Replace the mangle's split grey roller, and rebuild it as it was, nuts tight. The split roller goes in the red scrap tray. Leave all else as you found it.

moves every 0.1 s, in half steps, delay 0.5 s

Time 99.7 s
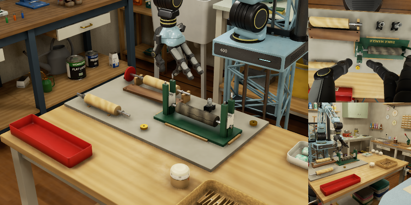C528 R509677658500600500576500435039t500467676i530625656m500530678r470625657e570542731

R500572500495500496500
R500576500
R500574500498500499500
R502560501
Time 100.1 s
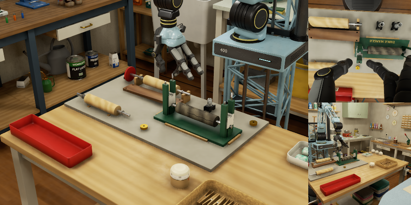C528 R509680658500600499576499435039t500467676i530625656m500530678r470625657e568543729

R500544503
R500528500
R500520500
R500510500
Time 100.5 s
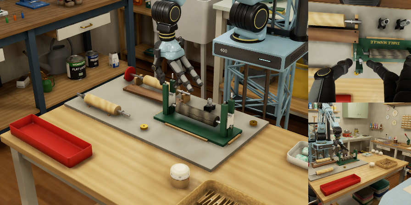C528 R509695658503600497575496435039t500467676i530625656m500530678r470625657e561548723

hold
R500500500
R500500500
Rt500502500m500498500
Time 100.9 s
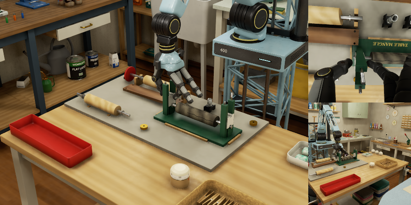C528 R509703658503600497575496435039t500467676i530625656m500530678r470625657e558550721

Rt500505500m500495500
Rt500509500m500491500
Rt500505500m500495500
Rt500505500m500495500
Rt500502499i500499501m500496499r500499501
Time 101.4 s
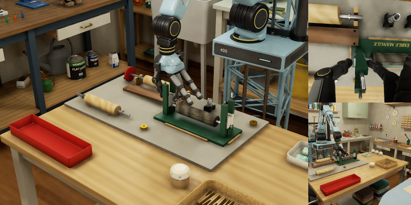C528 R509705658503600497576496435039t500467676i530625656m500530678r470625657e557551720

Rt500507498i500496503m500488496r500496504
Rt500512496i500493506m500481493r500493506
Rt500513495i500492507m500479492r500493506
R500488500t500514495i500492506r500492506
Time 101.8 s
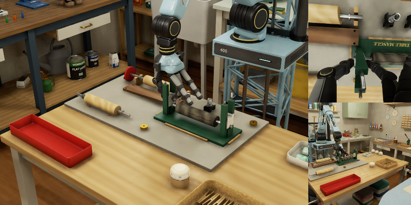C528 R509705658503600497576496435026t500474676i530625657m500524679r470625657e557550720

R500472500i500492506r500492506
R502448501i500492506r500492506
R500430500i500492505r500492505
R500418500i500492505r500492505
R500414500i500495503r500493504
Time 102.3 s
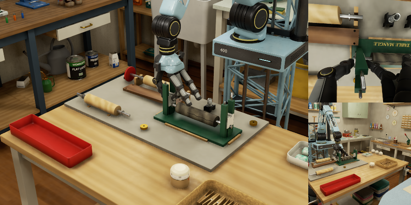C528 R509705658503600497576496435024t500475676i530619662m500522678r470619662e557550720

R500410500i500494503r500492504
R500410497
R497418482i500495503r500494503
R494438461i500495502r500494503
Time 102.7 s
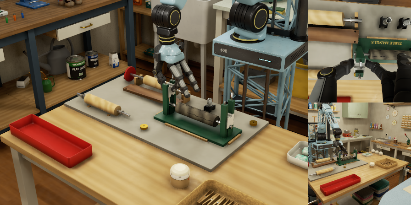C528 R509692658503600496576496435024t500475675i530608670m500522678r470609669e562547725

R493496444
R491550434
R488580431i500497501
R491584434
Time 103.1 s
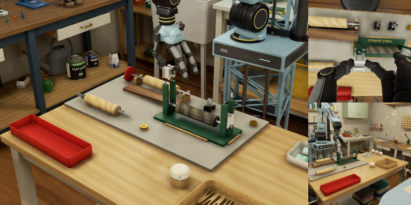C528 R509671657502600496576496435024t500475675i530601674m500522678r470600674e571541733

R492582435
R492582435
R491582437
R489582436e466552429
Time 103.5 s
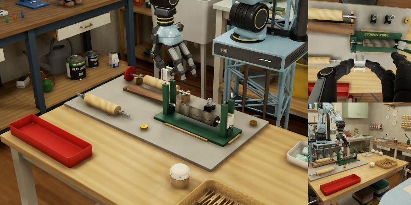C528 R507677644503600497575496434024t500475675i530596675m500522678r470595676e564547723

R491582437
R492580438
R495570456
R495558475
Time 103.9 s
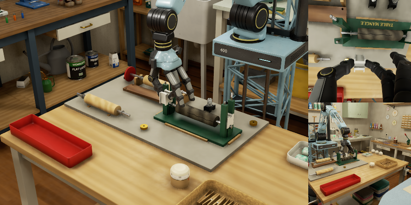C528 R505692631503600497575496434024t500475675i530595676m500522678r470595676e556554712

R498542490
R500528497
R502514501
hold
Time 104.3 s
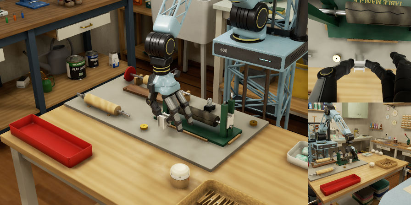C528 R503709618503600498575496434024t500475675i530595676m500522678r470595676e549566698

hold
hold
Rt500510497m500484495
Rt500503499m500495498
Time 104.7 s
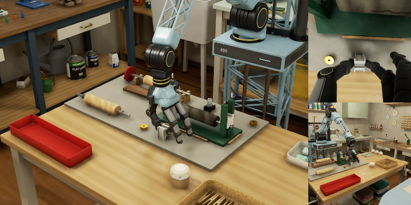C528 R503718616503600497576496435023t500475675i530595676m500522678r470595676e546572692

Rt500499500m500501500
hold
Rt500499500
Rt500499500m500501500
Rt500497500m500502500
Rt500494500i500510495m500507500r500510495
Rt500494500i500519489m500506500r500517491
Rt500497500i500520488m500504500r500519489
R500496500i500519487r500516489
R500478500i500513491r500511491
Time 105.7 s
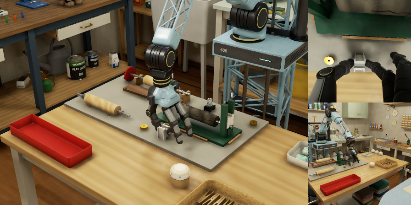C528 R503718616503600497576496435028t500473676i530595676m500524678r470595676e546572692

R503454500i500508494r500510492
R516430500i500504497r500507494
R535420499502500501500i500502498
R562428498
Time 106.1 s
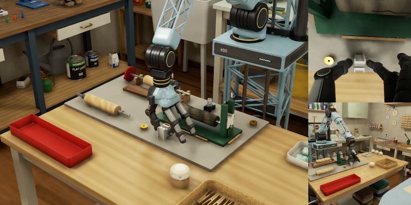C528 R503718616503600497576496435039t500468676i530613666m500530678r470612667e546572692

R582442496r500503497
R593450496503500500500i500503498
R595450497
R595450497502500501500i500502498
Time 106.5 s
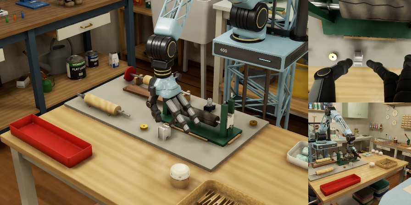C528 R507704616502600497575496435039t500468676i530624657m500530678r470623659e551565697

R592450497502500501500
R592450497
R592450497503500500500
R592450497
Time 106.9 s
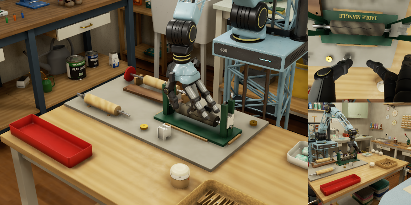C528 R523694615502600497576497435039t500468676i530623658m500530678r470622660e560558701

R586456497502500501500
R565478498
R541498498503500500500
R517506499
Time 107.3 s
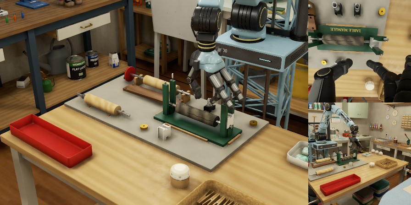C528 R545682615501600498575498434039t500468676i530625657m500530678r470622659e575550708

hold
R500500500
hold
hold
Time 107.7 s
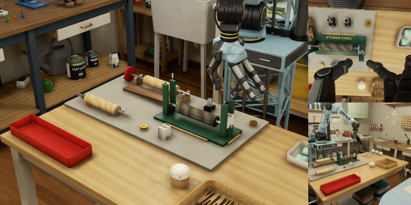C528 R559676614499600499575500434039t500468676i530625657m500530678r470622659e581547711

hold
R500518500498500499500
R500540500497498497500
R500562500495498496500
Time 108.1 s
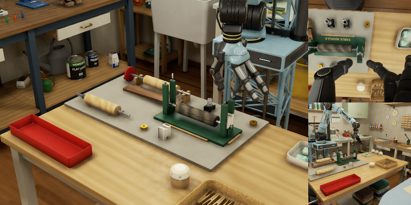C528 R560677614500600500575500434039t500468676i530625657m500530678r470622659e582547710

R502572501495500496500
R500576500e487522466
R500574500498500499500e490524462
R500560500
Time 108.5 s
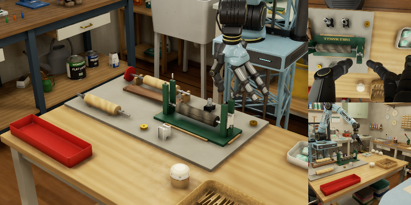C528 R561680614501600499576499434039t500468676i530625657m500530678r470622659e581547709

R500544503
R500528503
R500520500
R500510500
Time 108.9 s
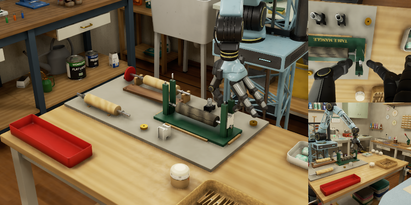C528 R561695614503600497576496435039t500468676i530625657m500530678r470622659e578551703

hold
hold
hold
R498500499t500501500m500498500r500503497
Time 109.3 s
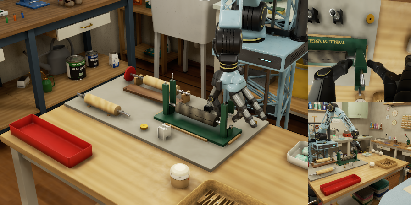C528 R561704614503600497576496435039t500468676i530625657m500530678r470622659e576555698

Rt500505500m500495500
Rt500508500m500491500
Rt500506500m500495500r500503497
R500500500t500505500m500495500
Rt500501500m500496499
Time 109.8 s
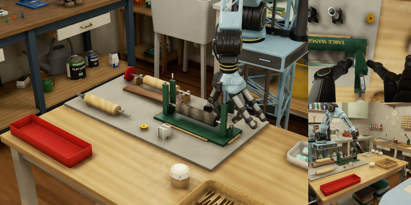C528 R561705614503600497576496435039t500468676i530625657m500530678r470622659e576555697

Rt500506498i500496504m500488496r500501499
Rt500511496i500493506m500481493r500497502
R500498500t500513495i500493506m500479492r500493505
R500484500t500514495i500492506r500493506
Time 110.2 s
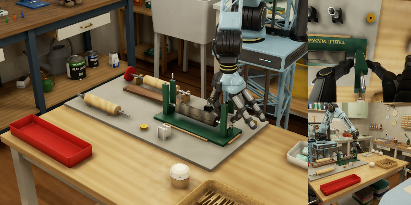C528 R561705614503600497576496435027t500473676i530625657m500524678r470621660e576555697

R500466500i500492506r500495503
R499442502t500513496i500492506r500498501
R499422502i500492505r500497502
R500410500i500492505r500493504
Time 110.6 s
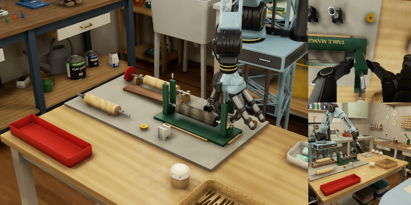C528 R561705614503600497576496435024t500474676i530620661m500522678r470617664e576555697

R500406500i500493504r500494504
R498400499i500492504r500496502
R491402498r500497502
R467438490i500494503r500498501
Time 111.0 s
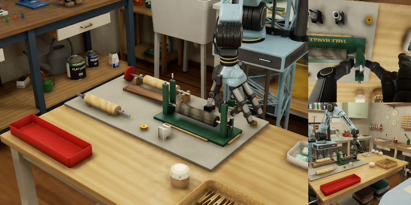C528 R560696614503600497576496435024t500475675i530611668m500522678r470609669e577553701

R442488482i500494503r500498501
R429540476
R429574479
R432588478r500498501
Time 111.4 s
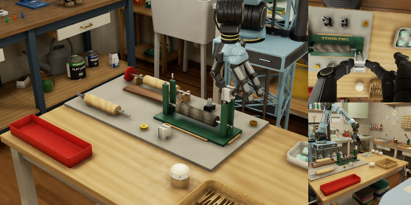C528 R560675614503600496576496435024t500475675i530602673m500522678r470603673e581547711

R430590480
R430590480
R432590481
R433590480e456554447
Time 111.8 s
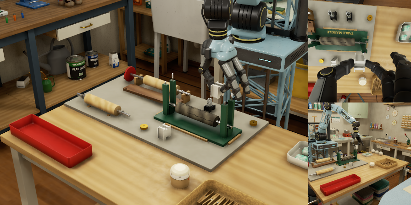C528 R548675610503600497576496435024t500475675i530596676m500522678r470601674e577548710

R436588479
R451580484
R465568491
R484548497
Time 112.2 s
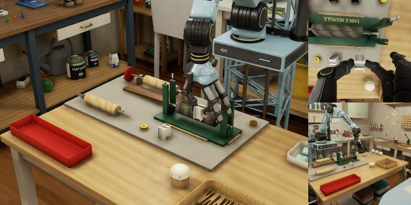C528 R534694606503600497576496435024t500475675i530595676m500522678r470600675e566558698

R496532499
R500514500
hold
R502500501
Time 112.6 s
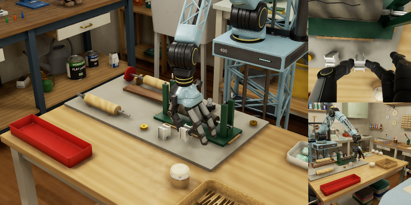C528 R522712602503600497576496435024t500475675i530595676m500522678r470599675e556570687

hold
hold
hold
Rt500507498m500489497
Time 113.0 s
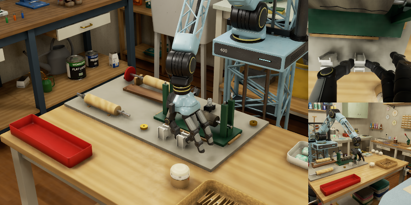C528 R520718601503600497576496435024t500475675i530595676m500522678r470599675e554574684

Rt500499500m500499500
Rm500501500
Rt500499500
Rm500501500
Rt500499500
Rt500495500i500502499m500505500r500502499
Rt500493500i500515492m500507500r500513492
Ri500520488r500515491
Rt500498500i500520487m500503500r500515490
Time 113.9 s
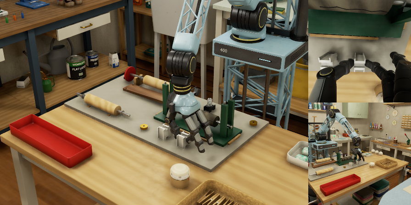C528 R520718602503600497576496435028t500473676i530595676m500524678r470599675e554574684

R500490500i500516489r500512491
R500474500i500511491r500510492
R500454500502500501500i500507494r500509492
R500440500503500503500r500505496
R500440500505500504500r500503497
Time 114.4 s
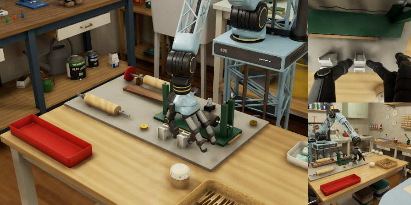C528 R520718602503600497576496435040t500467676i530610668m500530678r470612667e554574684

R500450500i500501499
R498468499503500503500
hold
R500498500
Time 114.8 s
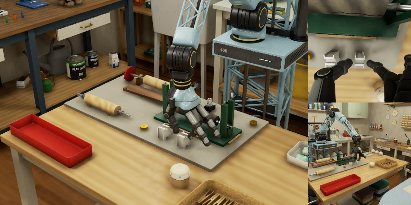C528 R520711602502600497576497435040t500467676i530623658m500531678r470622659e555572686

hold
hold
Rt500497501i500499501m500502500r500499501
Rt500483505i500491507m500517504r500491507
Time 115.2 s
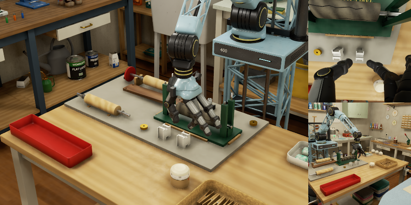C528 R520702602500600499576500435040t500467676i530624657m500531678r470624657e559567689

Rt500461505i500479515m500538504r500479515
Rt500447500i500471518m500547501r500471518
Ri500474515m500543496r500474515
Rm500527495r500484508
Rt500485496
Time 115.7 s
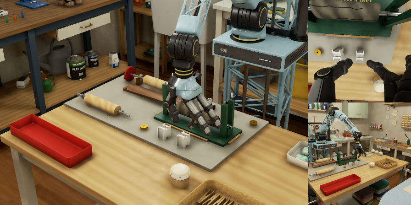C528 R520702602500600500576500435042t500466676i530624657m500532678r470624657e559567689

hold
Rt500495498
R503494503500504500500t500502499i500496500m500497500r500496500
R505484507500510500500t500506499i500493500m500493500r500492500
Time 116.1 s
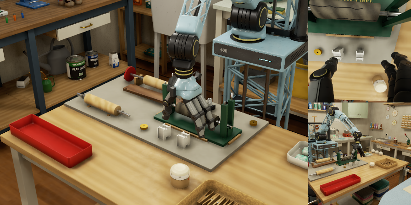C528 R520702602500600500576500435141t500418679i530595676m500582680r470595676e559567689

R507480514499518502500t500509499i500491500m500490500r500490500
R509488521499528502500t500510500i500490500m500490500r500490500
R512496526500534500500t500510500i500490500m500490500r500490500
R512500526501534498500t500508500i500489500m500490500r500489500
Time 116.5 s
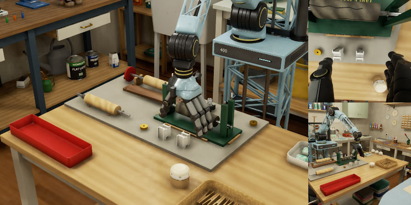C528 R520702602500600500576500435152t500408676i530590678m500590678r470591678e559567689

R512500526500534500500t500507500i500490500m500490500r500489500
R512500526500536500500t500506500i500489500m500490500r500489500
R513498527500536500500t500507500i500489500m500490500r500489500
R515498526500536500500t500507499i500489499m500490499r500489500
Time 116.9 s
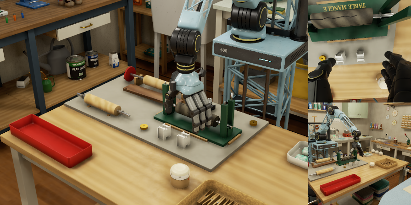C528 R522699605499600499564500423136t500418676i530578679m500578679r470579678e562564691

R512500526500536500500t500508499i500489499m500489499r500488500
R512500526501534498500t500509500i500489500m500489500r500488500
R512500526501534498500t500509500i500489500m500489500r500488500
R512500526500536500500t500510500i500489500m500489500r500488500
